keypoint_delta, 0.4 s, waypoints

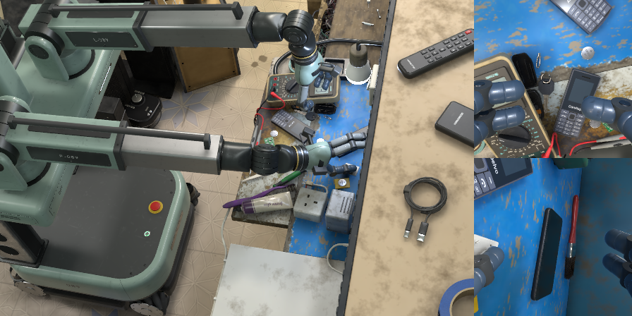R 99 1551 977, 90 39 21, 38 -92 8, 87, tips 0 -52 146, 12 52 147, -12 52 147. L 7 1500 1126, 12 99 -5, -49 2 -87, 43, tips 0 31 130, 12 -30 131, -12 -30 131. Camera 1614, -11 84 54, 99 13 0

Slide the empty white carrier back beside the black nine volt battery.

R507506499497514490509481490t500483497i500501500m500501500 L501500500501500504497501496t500500500i500500500m500500500
